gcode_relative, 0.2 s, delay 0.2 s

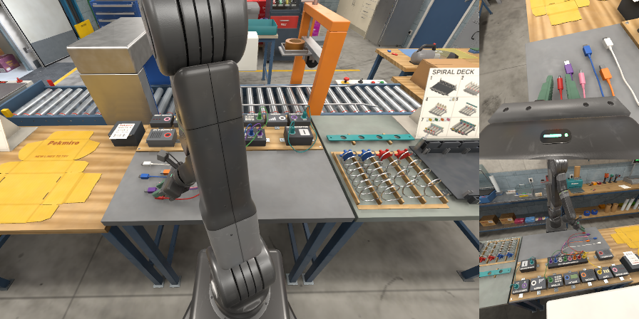R 319 269 902, 10 76 -64, 99 -13 0, 24. Base. Head 0 45. Camera -88 1 1452, 71 0 -71, 0 -100 0

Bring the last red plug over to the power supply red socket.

G91 G1 X0.6 Y0.5 Z-14.5
